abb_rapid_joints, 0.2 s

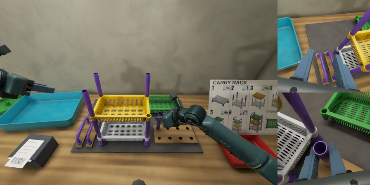R joints 33 39 -45 108 -136 55 9, 530 -106 893, 57 47 -68, 64 -77 0, 19. L joints 60 89 -47 119 -89 55 7, 476 343 1108, 67 -31 -68, -42 -91 0, 37. Torso joints 409. Base. Head 0 36. Camera 117 0 1353, 81 0 -59, 0 -100 0
T_ROB_R: MoveAbsJ [33.5,38.5,-45.3,107.6,-136.0,55.5,9.1], vmax, fine, tool0;
T_ROB_R: g_MoveTo 19.4;
T_ROB_L: MoveAbsJ [60.0,88.8,-46.8,119.1,-89.5,54.8,7.1], vmax, fine, tool0;
T_ROB_L: g_MoveTo 36.7;
Set_torso [409.2];
Set_base [0.0,0.0,0.0];
Set_head [0.0,36.2];

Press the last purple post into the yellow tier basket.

T_ROB_R: g_MoveTo 9.7;
Set_base [-0.1,-0.1,0.0];
Set_head [0.1,36.2];
